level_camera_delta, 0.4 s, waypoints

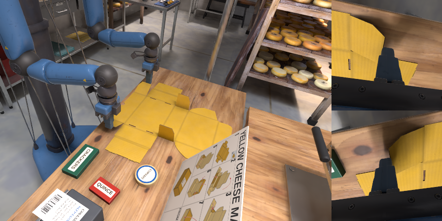R -152 597 601, 0 100 -2, 35 2 94, 0. L -15 596 961, 1 100 2, 35 -2 94, 0. Base. Camera 643, 8 63 77, 99 -13 0

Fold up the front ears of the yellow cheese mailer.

R497532491502500500501 L504532510499500501501 B500500500
